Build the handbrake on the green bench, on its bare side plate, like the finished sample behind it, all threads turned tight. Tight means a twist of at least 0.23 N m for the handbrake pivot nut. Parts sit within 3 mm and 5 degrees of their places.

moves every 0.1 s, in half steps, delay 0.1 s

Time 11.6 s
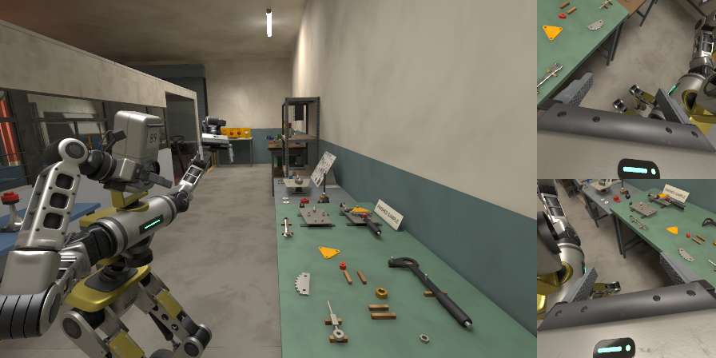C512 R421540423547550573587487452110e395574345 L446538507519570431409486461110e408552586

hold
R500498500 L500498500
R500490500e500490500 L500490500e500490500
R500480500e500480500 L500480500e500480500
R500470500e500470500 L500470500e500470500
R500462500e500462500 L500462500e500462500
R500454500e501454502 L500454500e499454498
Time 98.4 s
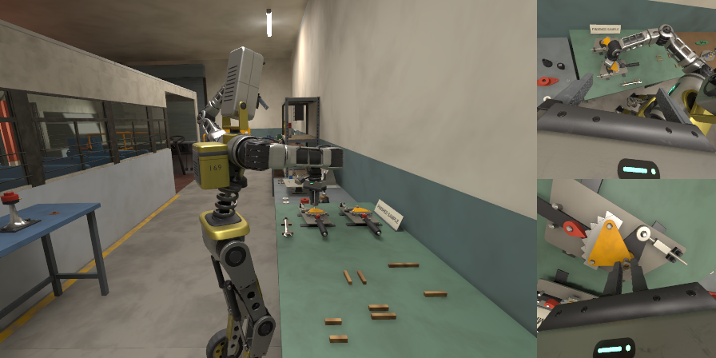C512 R555606567500600500429500570016e558535496 L491481591559570460456486411110e410495626

R500512500
hold
R500504500
hold
hold
R500504500500546500500
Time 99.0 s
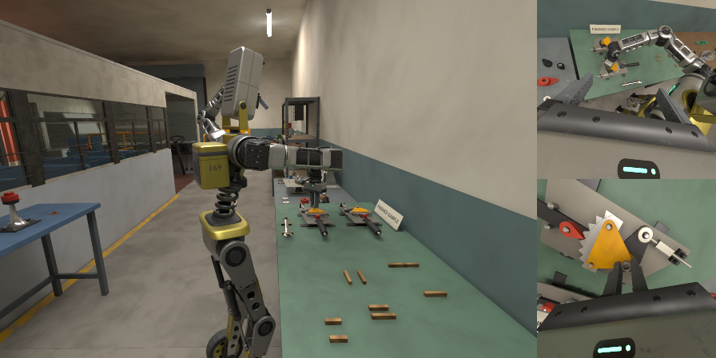C512 R555608567500600500429500570016e558536497 L490481591559570460456486411110e410495626

R500504500500592500500
R500504500500608500500
R500504500500610500500
R500504500500610500500
R500504500500610500500
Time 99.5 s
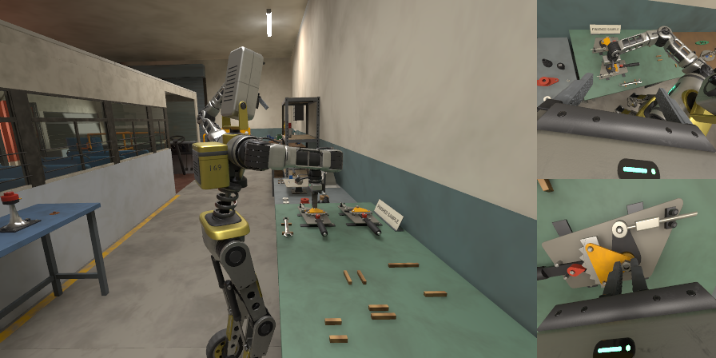C512 R555608567500600500506500600016e558537496 L490481591559570460456486411110e410495626

R500504500500612500500
R500504500500612500500
R502504499500610500500
R502504499500610500500
R502504499500610500500
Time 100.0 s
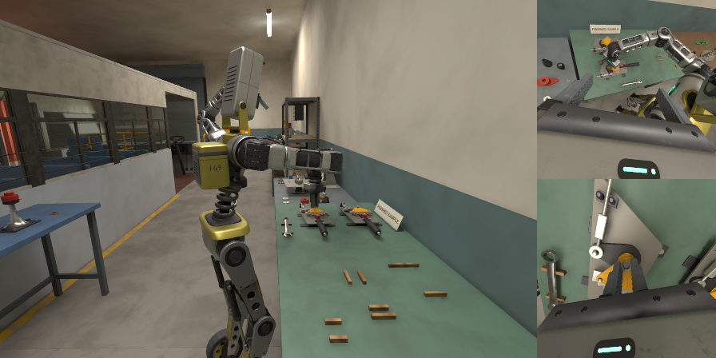C512 R555608567500600500589500545016e558539496 L490481591559570460456486411110e410495626

R502504499500612500500
R502504499500612500500e500500500
R502504499500610500500
R500504500500610500500
R500504500500612500500
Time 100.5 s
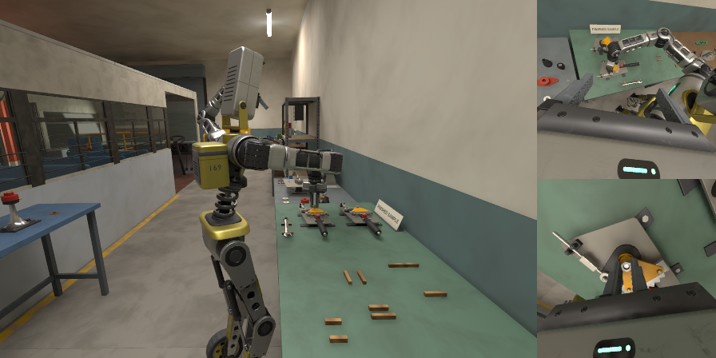C512 R555608567500600500584500446016e558539496 L490481591559570460456486411110e410495626

R500504500500612500500
R500504500500610500500
R500504500500610500500
R500504500500610500500
R500504500500610500500
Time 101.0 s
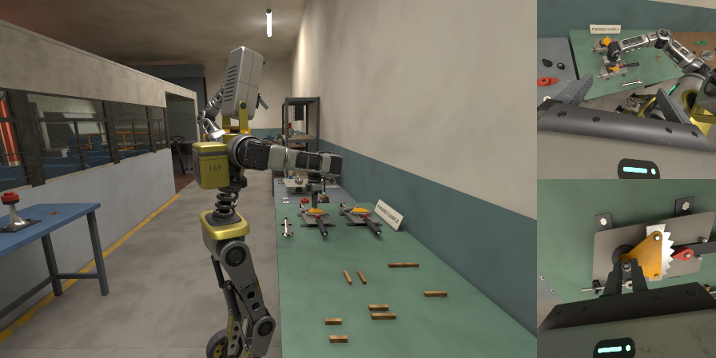C512 R555608567500600500496500400016e558541496 L491481591559570460456486411110e410495626

R500504500500612500500
R500504500500612500500
R500504500500604500500
R500504500500564500500
R500504500500522500500
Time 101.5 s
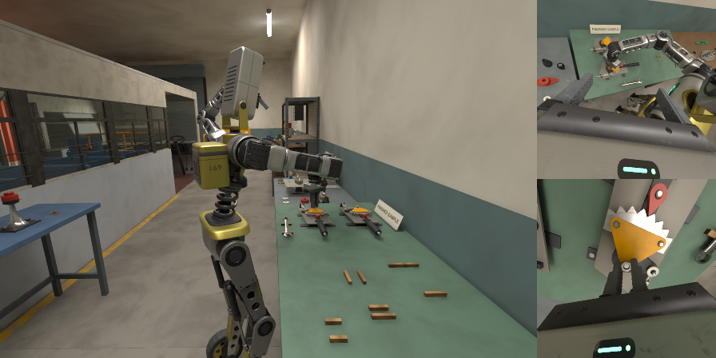C512 R555608567500600500415500447016e557544495 L491481591559570460456486411110e410495626

hold
hold
R500504500500502500511
hold
R500502500
hold
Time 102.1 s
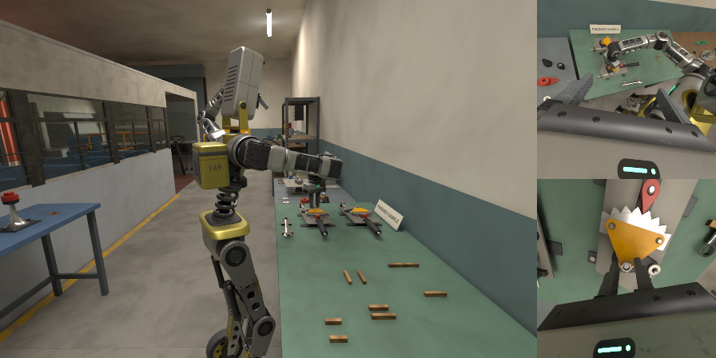C512 R555609567500600500413500451027e557544495 L491481591559570460456486411110e410495626

R500500500500474500500
R500500500500428500500
R500500500500396500500
R500498500500386500500
R500498500500384500500
